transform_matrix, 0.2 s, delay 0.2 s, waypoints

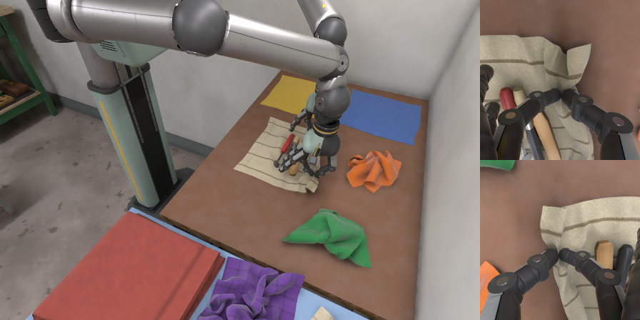R 654 -79 845, -1 -1 -100, -100 -9 1, 0, tips 0 -11 145, 23 87 141, 0 6 147, -23 87 141. L 610 94 846, 0 1 -100, 99 -13 0, 0, tips 0 11 144, 23 -77 145, 0 -6 146, -23 -77 145. Base. Camera 726 -655 1429, -34 63 -70, 89 45 -2
right matrix: 0.086 -0.996 -0.008 0.654 -0.996 -0.086 -0.011 -0.079 0.010 0.009 -1.000 0.845; gripper: 0.000; thumb: 0.000 -0.011 0.145; index: 0.023 0.087 0.141; middle: 0.000 0.006 0.147; ring: -0.023 0.087 0.141
left matrix: 0.133 0.991 0.001 0.610 0.991 -0.133 0.007 0.094 0.007 0.000 -1.000 0.846; gripper: 0.000; thumb: 0.000 0.011 0.144; index: 0.023 -0.077 0.145; middle: 0.000 -0.006 0.146; ring: -0.023 -0.077 0.145
base: 0.000 0.000 0.000

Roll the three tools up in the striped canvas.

right matrix: 0.076 -0.997 -0.016 0.653 -0.997 -0.076 -0.004 -0.077 0.003 0.016 -1.000 0.841; thumb: 0.000 0.006 0.137; middle: 0.000 -0.019 0.133
left matrix: 0.107 0.994 -0.002 0.596 0.994 -0.107 0.012 0.096 0.011 -0.003 -1.000 0.838; thumb: 0.000 -0.005 0.137; index: 0.023 -0.078 0.145; middle: 0.000 0.018 0.133; ring: -0.023 -0.078 0.145
